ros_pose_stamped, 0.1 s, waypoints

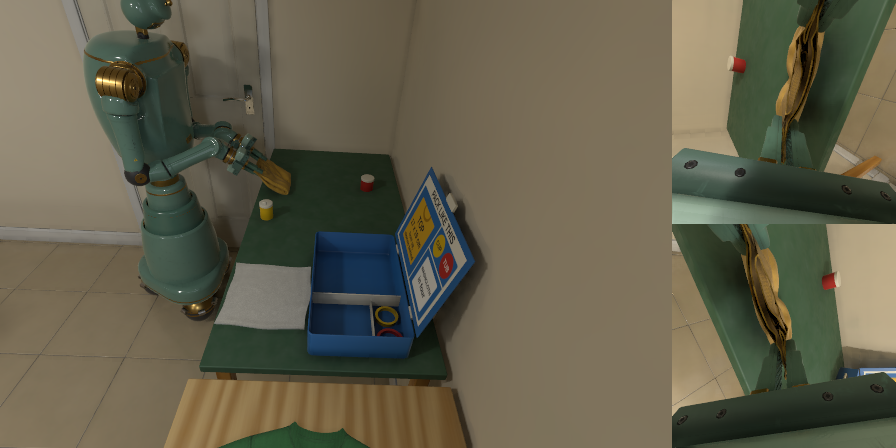R 454 -76 856, 83 11 -56, 56 -2 83, 7. L 452 41 857, 83 -11 -55, -55 -3 -83, 7. Base. Camera 755 -1423 1597, 2 80 -59, 100 1 5
right_pose: {position: {x: 0.4535, y: -0.0759, z: 0.8559}, orientation: {x: 0.614, y: 0.633, z: 0.369, w: 0.294}}
right_gripper: {position: 0.0073}
left_pose: {position: {x: 0.4519, y: 0.0414, z: 0.8565}, orientation: {x: -0.611, y: 0.633, z: -0.373, w: 0.295}}
left_gripper: {position: 0.0072}
base: {forward: 0.0000, left: 0.0000, turn_left: 0.000}

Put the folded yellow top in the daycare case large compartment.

right_pose: {position: {x: 0.4587, y: -0.0754, z: 0.8683}, orientation: {x: 0.625, y: 0.640, z: 0.353, w: 0.276}}
right_gripper: {position: 0.0078}
left_pose: {position: {x: 0.4568, y: 0.0418, z: 0.8697}, orientation: {x: -0.623, y: 0.639, z: -0.355, w: 0.278}}
left_gripper: {position: 0.0074}
base: {forward: -0.0004, left: 0.0000, turn_left: 0.000}
